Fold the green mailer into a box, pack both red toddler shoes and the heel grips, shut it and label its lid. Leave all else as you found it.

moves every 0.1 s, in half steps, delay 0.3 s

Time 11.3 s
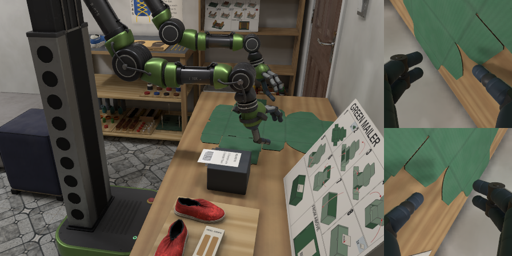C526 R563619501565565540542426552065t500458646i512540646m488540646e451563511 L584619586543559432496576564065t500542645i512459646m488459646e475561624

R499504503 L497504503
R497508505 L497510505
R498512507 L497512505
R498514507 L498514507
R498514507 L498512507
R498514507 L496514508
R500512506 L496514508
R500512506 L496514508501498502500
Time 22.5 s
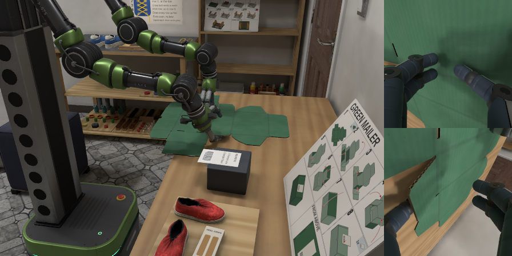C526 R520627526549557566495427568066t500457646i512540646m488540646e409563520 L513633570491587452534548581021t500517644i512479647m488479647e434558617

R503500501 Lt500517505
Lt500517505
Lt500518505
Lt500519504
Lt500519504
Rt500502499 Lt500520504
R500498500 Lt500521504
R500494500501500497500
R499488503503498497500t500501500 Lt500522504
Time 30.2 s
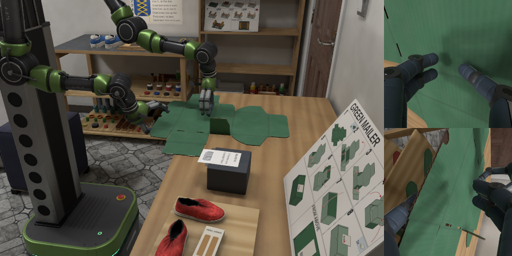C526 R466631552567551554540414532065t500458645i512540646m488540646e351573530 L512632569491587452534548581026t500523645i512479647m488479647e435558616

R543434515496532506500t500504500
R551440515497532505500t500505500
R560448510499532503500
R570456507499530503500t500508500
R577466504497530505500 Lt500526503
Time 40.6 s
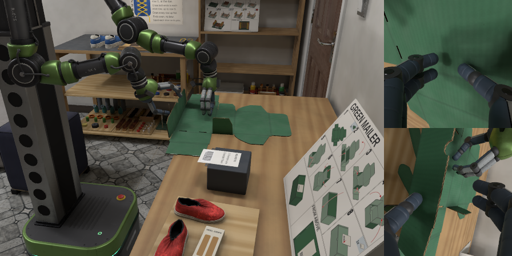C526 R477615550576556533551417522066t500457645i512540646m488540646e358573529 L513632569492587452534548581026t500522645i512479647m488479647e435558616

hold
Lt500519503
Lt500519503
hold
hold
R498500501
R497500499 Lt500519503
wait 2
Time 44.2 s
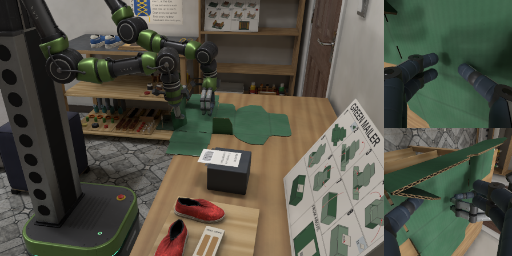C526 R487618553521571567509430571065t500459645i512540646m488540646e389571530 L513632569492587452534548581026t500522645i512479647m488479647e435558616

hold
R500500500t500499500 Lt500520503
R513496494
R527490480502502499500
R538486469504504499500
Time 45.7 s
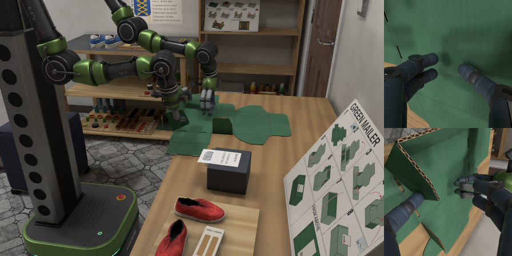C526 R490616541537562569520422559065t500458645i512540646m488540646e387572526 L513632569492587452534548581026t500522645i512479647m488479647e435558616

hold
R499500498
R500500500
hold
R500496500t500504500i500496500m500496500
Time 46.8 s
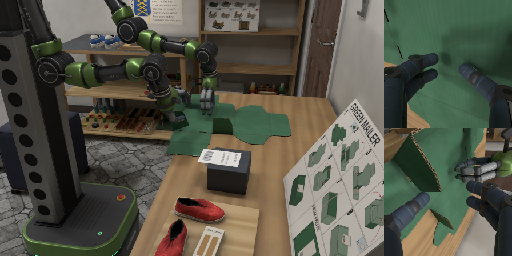C526 R490612535545559567524420554043t500469646i512529647m488529647e385572526 L513631568492587452534548581028t500525646i512479647m488479647e434558616

R583502496458482512500t500505499i500496499m500496499 L495500466468484487500t500510501
R592512497454480513500t500515495i500487497m500487497 L497506459463482485500t500505501
R596516498452480514500t500503500i500498500m500498500 L494516462467484488500t500500501
R596518498449482512500t500512496i500490498m500490498 L492524469474488492500t500498500
R596518498449482512500t500493503i500504502m500504502 L489530480t500497500
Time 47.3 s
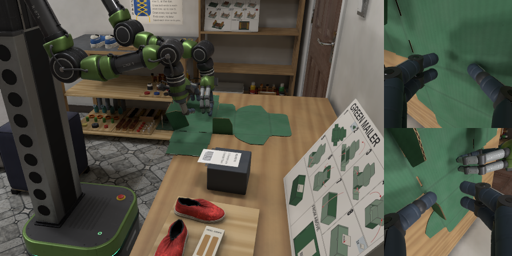C526 R502609533535575556522435573024t500480644i512521645m488521645e401567525 L513629564501580440532557576039t500535648i512479647m488479647e429562619

R594518498451482512500 L488534489t500498500
R590520498453482511500 L485534494t500500501
R582524498455482511500 L486532496496500501500t500503501
R563536498465486507500
R544548500474490504500 Lt500510502
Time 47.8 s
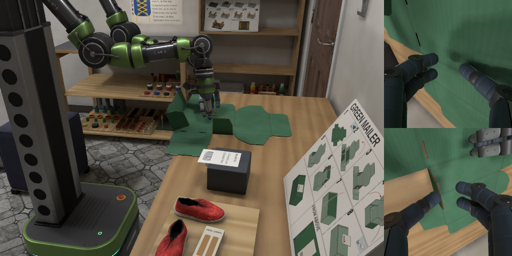C526 R520614532522592534516463591024t500479645i512520646m488520646e424555529 L513632561508573432531563571024t500520645i512479647m488479647e426564621

R521560499 Lt500512504
R508564499495498497500 Lt500514504
R499558498500498494500 Lt500516505
R497546499501498491500 Lt500517505
R497528499 Lt500518505
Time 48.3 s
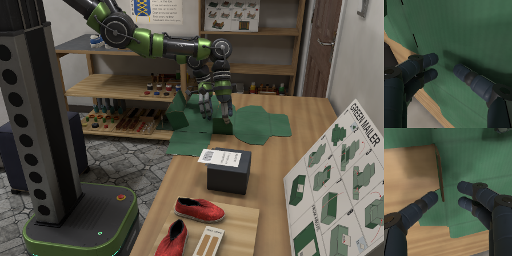C526 R529623531517597519511479597025t500478645i512521647m488521647e438541533 L513633561508572432531563571019t500516643i512479647m488479647e425564621

R497516499 Lt500519505
Lt500520505
Lt500521505
Lt500522505
Lt500523505
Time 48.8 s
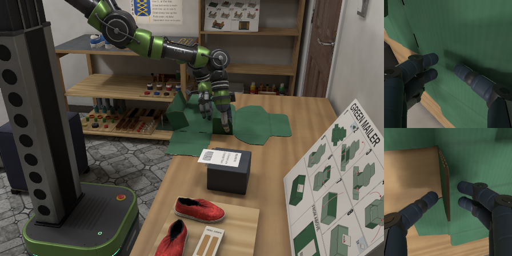C526 R529629531520596520509478597025t500478645i512521647m488521647e438541533 L513632561508572431531564571021t500517644i512479647m488479647e425564621

Lt500524505
Lt500525504
Lt500526504
R499498496 Lt500526504
Lt500527504
Lt500527504
Lt500528504
Lt500529504
hold
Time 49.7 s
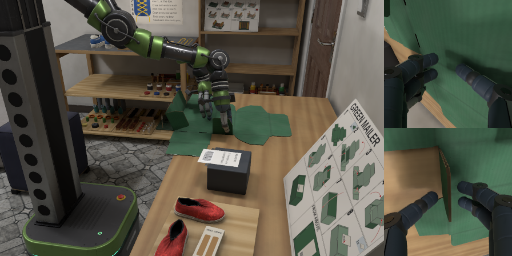C526 R529629531520596520509478597025t500478645i512521647m488521647e438541533 L513632560508572431531564571023t500519644i512479647m488479647e425564621

Lt500530504
Rt500504500i500495500m500495500
Lt500531504
Rt500504500i500495500m500495500
Rt500504500i500495500m500495500 Lt500532504
Rt500504500i500495500m500495500 Lt500532503
Rt500504500i500495500m500495500
Rt500504500i500495500m500495500 Lt500532503
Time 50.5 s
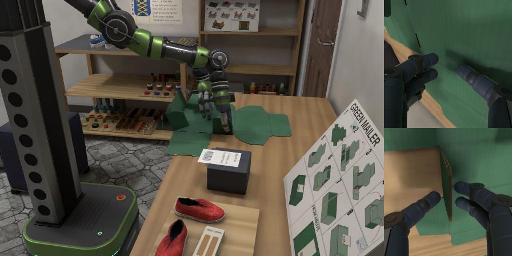C526 R529629531520596520509478597017t500482645i512516647m488516647e438541533 L513632560508572431531564571023t500520645i512479647m488479647e425564621

Rt500504500i500495500m500495500 Lt500532503
Rt500504500i500495500m500495500 Lt500533503
Rt500505500i500495500m500495500
Rt500505500i500496500m500496500
Rt500503499i500497499m500498499
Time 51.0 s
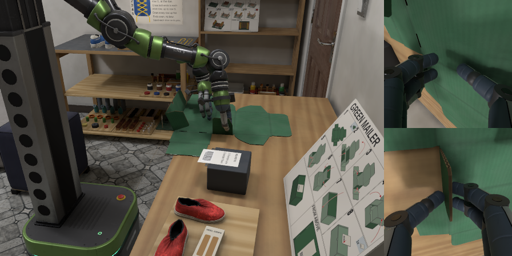C526 R529629531520596520509478597004t500488645i512509647m488509647e438541533 L512632560508572431531564571024t500520645i512479647m488479647e425564621

Rt500508496i500493497m500494497
Rt500513493i500489494m500490494 Lt500533503
Rt500513493i500489494m500489495
Rt500514493i500488494m500488495 Lt500534503
hold
Lt500534502
Rm500489495
hold
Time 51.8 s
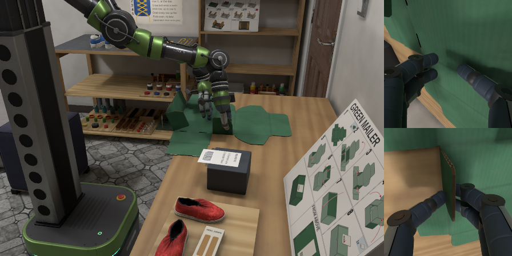C526 R529629531520596520509478597000t500491645i512506646m488506646e438541533 L512631560508572431531564570025t500521645i512479647m488479647e425564621

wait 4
R498498501 Lt500533503
R494494502
R488486502499500503500
R482478502
R474474504497500503500
R468472504498500501500
R462472506497500499500 Lt500533503
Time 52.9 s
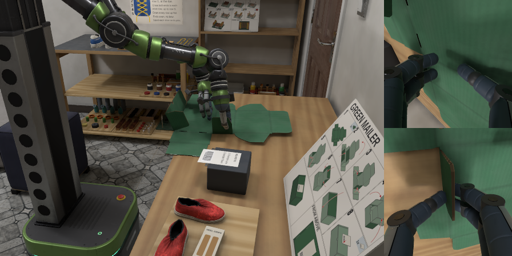C526 R528627531520596519510479597000t500491645i512506647m488505646e436544533 L512631560508572431531564570025t500521645i512479647m488479647e425564621

R458474506499500498500
R454478507499502496500
R452484507501502496500
R450488508499502496500 Lt500532503
R450494508499500496500
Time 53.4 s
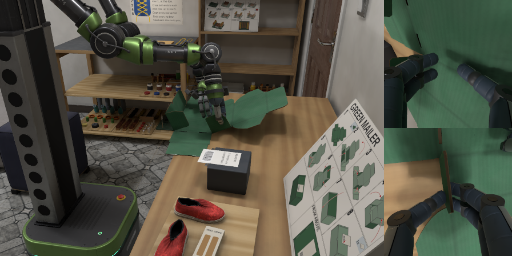C526 R522622532522596518509480597000t500491645i512506646m488506646e426553533 L512631560508572431531564570025t500521645i512479647m488479647e425564621

R450500508499500496500
R449506506501500496500
R449512506
R449516506501502497500
R454522507
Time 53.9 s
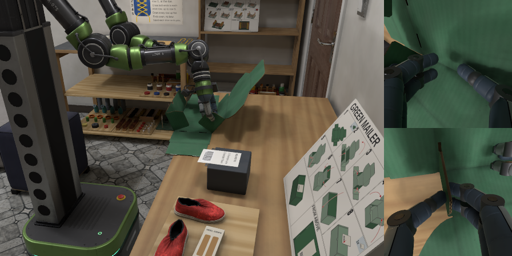C526 R513621533527595517509480598000t500491645i512506646m488506646e415561534 L512631560508572431531564570025t500521645i512479647m488479647e425564621

R458528507501504502500
R466534505501502510500
R474540504502502518500
R482544502504500524500t500512495i500487494m500487494 Lt500531503
R490548501505500528500
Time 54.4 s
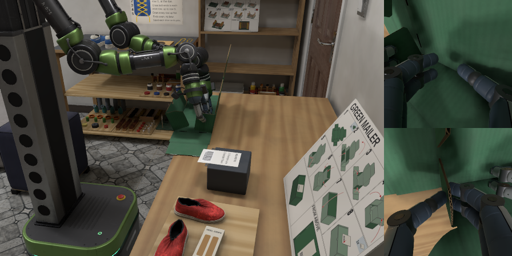C526 R506623534528594517510479597000t500492644i512506647m488507646e406565533 L512631560508572431531564570025t500521645i512479647m488479647e426564621

R491554499506500530500
R493558498504500530500
R494558496503500528500
R496556495503500528500
R496552495504500524500
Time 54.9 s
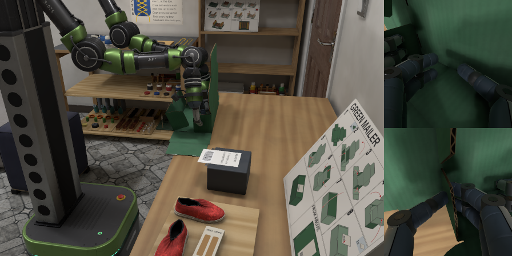C526 R504628534514597519513479597000t500494643i512507647m488507647e414561533 L512631560508572431531564570025t500521645i512479647m488479647e426563621

R494546496502500520500 Lt500530504
R494540496501500516500
hold
hold
hold
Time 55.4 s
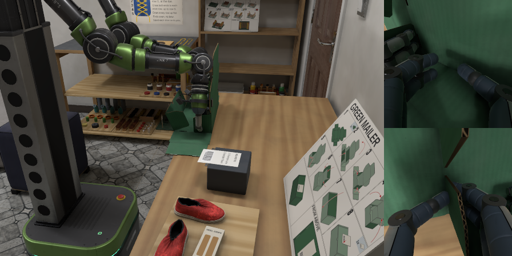C526 R504633534501598521516479596000t500496642i512509647m488509647e424555533 L512631560508572431531564570025t500522645i512479647m488479647e426563621

hold
hold
Rt500507498i500486495m500486495 L490518501t500534502i500496500m500496500
Rt500504499i500488495m500488495 L489506504501500504500t500544498i500488500m500488500
Rt500503500i500490496m500489496 L487488517498500501500t500552495i500481500m500481500
Rt500502501m500490497 L487474536492498496500
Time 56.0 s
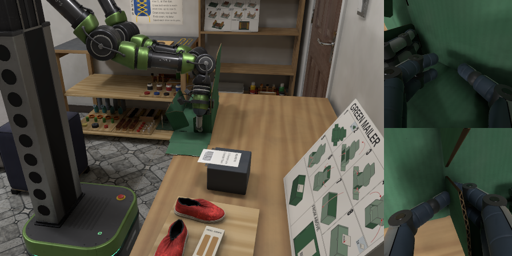C526 R504634534499598522516479596000t500496642i512509647m488509647e425553533 L512631560508572431531564570026t500522646i512478647m488478647e426564621

Rt500501501i500491497m500491497 L485472564482496491500
Rt500501500i500492497 L486476585472494484500
Rt500501500 L490480602464494480500t500523495i500498500m500498500
Rt500500501m500492498 L490480611458494476500t500515497
Ri500493498 L491478614458494474500t500507498
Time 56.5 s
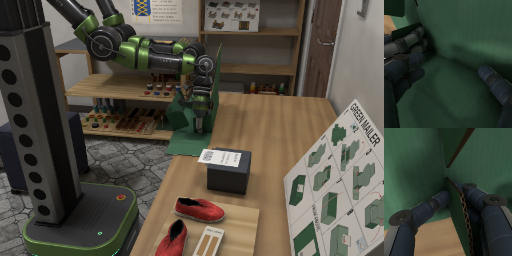C526 R504634534499598522516479596000t500495643i512509647m488510647e425554533 L511625566512566426534567566079t500557645i512460647m488460647e418568626

L493476614457492472500t500499500
L500476614460492473500t500490502
L507480616463492476500t500479503
L522490617473494482500t500479503
L534500617481496487500t500484501
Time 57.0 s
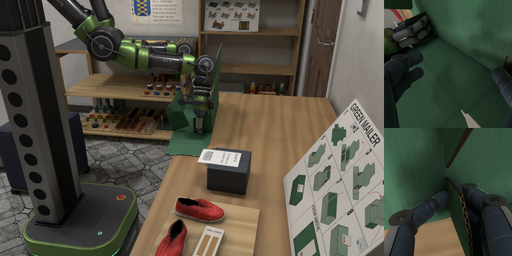C526 R504634534499598522516479596000t500495643i512509648m488510647e425554533 L510620589525539412544577547085t500562644i512459647m488459647e404572636

L539506601
Rm500493498 L535510579t500496500
L522508548
L512504523
hold
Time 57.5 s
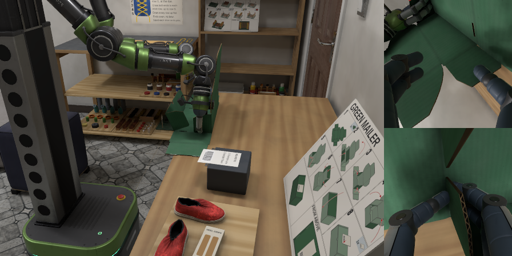C526 R504634534499598521516479596000t500495643i512509648m488510647e425554533 L515619607529528408549578539066t500543645i512459647m488459647e407572641

hold
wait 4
L503502497
L503504497
hold
hold
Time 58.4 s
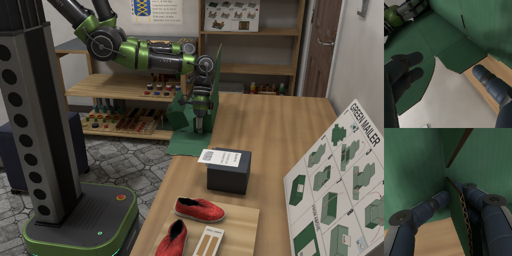C526 R504634534499598521516479596000t500495643i512509648m488510647e425554533 L517620611529528409549578539065t500542646i512459647m488459647e409571642

hold
L517500494
L532498489
L548498474
L549500458
L531498446503498501500
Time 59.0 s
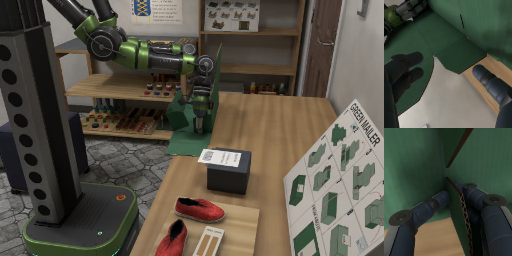C526 R504634534499598521516479596000t500495643i512509648m488510647e425554533 L518620610529528409549578539065t500542646i512459647m488459647e411571642

L504500442
L475500451506498504500
L455500464509498508500
L443498473513500513500
L439500474514500516500
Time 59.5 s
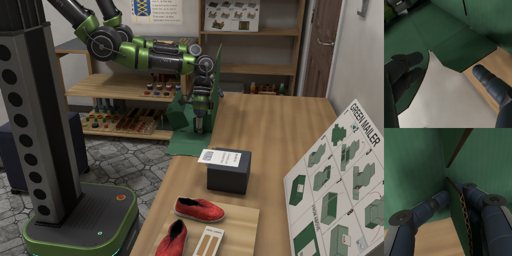C526 R504634534499598521516479596000t500495643i512509648m488510647e425554533 L524620602530528409548578540065t500542646i512459647m488459647e415570640

L441498467516500518500
L446500457516500518500
L455500445516500518500
L465500438518500515500
L477500432518498511500
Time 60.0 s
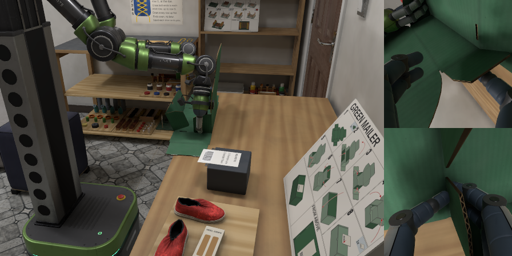C526 R504634534499598521516479596000t500495643i512509648m488510647e425554533 L514620597527539412541578547066t500543646i512459647m488459647e405572638

L489500428519498506500
L501502426518498504500t500498500
L514500426519498500500
L526500432519498500500
L533500441517498501500t500497500
